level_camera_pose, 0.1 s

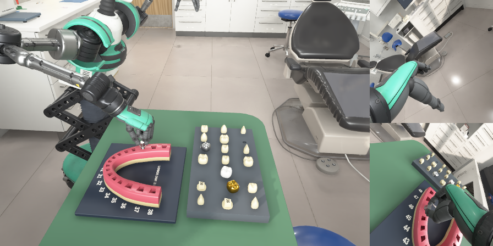R -131 503 665, -1 100 1, 100 1 9, 3, tips 16 33 124, 16 57 126, 6 45 63, -10 43 56, -22 42 51. L 8 306 1630, 0 100 0, -99 0 11, 96, tips 15 12 123, 21 -106 124, 4 -106 125, -13 -107 122, -28 -104 102. Base. Camera 584, 0 55 84, 100 1 0
R467626416499600501600501509003t500500500i500500500m500500500r500500500l500500500 L502576658500600500401500511096t500500500i500500500m500500500r500500500l500500500 B500500500

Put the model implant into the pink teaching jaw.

R467625416500600500596500473000t504516494i503484494r500499500
